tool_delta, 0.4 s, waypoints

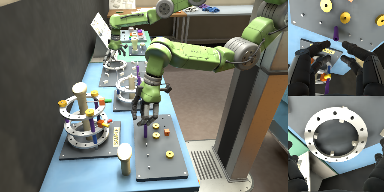R -196 525 1247, -12 99 6, -44 0 -90, 126, tips 18 -95 132, 18 95 133, -18 95 133, -18 -95 133. L -9 469 568, -23 97 -11, 45 0 -89, 23, tips 18 20 147, 18 -20 147, -18 -19 147, -18 19 147. Base. Camera 564, 0 54 84, 100 0 0

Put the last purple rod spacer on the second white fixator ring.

R500500500t500500500i500500500m500500500r500500500 L505499518500499499501t500500500i500500500m500500500r500500500 B500500500
